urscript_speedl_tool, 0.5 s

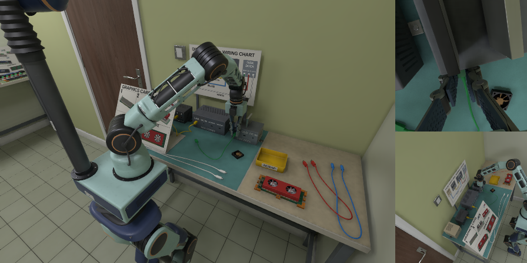R 193 616 907, 5 100 -1, 86 -5 -51, 15. Base. Camera 1527, -1 56 83, 100 2 0

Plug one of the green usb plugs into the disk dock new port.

speedl(in_tool([0.008, 0.000, -0.001, 0.00, 0.01, 0.00]), a=5)
rq_move(205)
set_base([-0.001, 0.000, 0.000])
